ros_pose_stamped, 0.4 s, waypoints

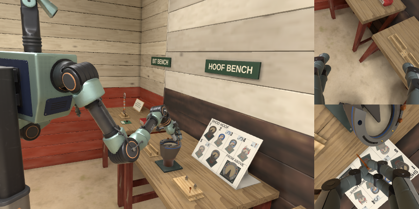R 605 -418 223, 61 -27 -74, 78 37 51, 0, tips 0 -6 144, 12 8 147, -12 0 143. L 545 235 280, 67 0 -75, 27 -93 25, 126, tips 0 75 145, 12 -74 147, -12 -74 147. Base. Camera -456 -837 675, 86 46 -22, 48 -87 4
right_pose: {position: {x: 0.6047, y: -0.4176, z: 0.2233}, orientation: {x: 0.556, y: 0.750, z: 0.079, w: 0.348}}
right_gripper: {position: 0.0000}
right_thumb: {thumb_x: 0.0000, thumb_y: -0.0060, thumb_z: 0.1440}
right_index: {index_x: 0.0115, index_y: 0.0085, index_z: 0.1469}
right_middle: {middle_x: -0.0115, middle_y: -0.0001, middle_z: 0.1432}
left_pose: {position: {x: 0.5452, y: 0.2346, z: 0.2796}, orientation: {x: 0.918, y: 0.174, z: 0.350, w: 0.069}}
left_gripper: {position: 0.1261}
left_thumb: {thumb_x: 0.0000, thumb_y: 0.0749, thumb_z: 0.1454}
left_index: {index_x: 0.0115, index_y: -0.0741, index_z: 0.1466}
left_middle: {middle_x: -0.0115, middle_y: -0.0739, middle_z: 0.1467}
base: {forward: 0.0000, left: 0.0000, turn_left: 0.000}

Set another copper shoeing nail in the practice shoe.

right_pose: {position: {x: 0.6331, y: -0.3950, z: 0.2217}, orientation: {x: 0.556, y: 0.749, z: 0.079, w: 0.352}}
right_thumb: {thumb_x: 0.0000, thumb_y: 0.0103, thumb_z: 0.1354}
right_index: {index_x: 0.0115, index_y: -0.0100, index_z: 0.1375}
right_middle: {middle_x: -0.0115, middle_y: -0.0074, middle_z: 0.1384}
left_pose: {position: {x: 0.5451, y: 0.2343, z: 0.2796}, orientation: {x: 0.918, y: 0.174, z: 0.349, w: 0.069}}
left_gripper: {position: 0.1259}
left_thumb: {thumb_x: 0.0000, thumb_y: 0.0745, thumb_z: 0.1459}
left_index: {index_x: 0.0115, index_y: -0.0733, index_z: 0.1464}
left_middle: {middle_x: -0.0115, middle_y: -0.0732, middle_z: 0.1469}
base: {forward: 0.0003, left: 0.0007, turn_left: 0.000}
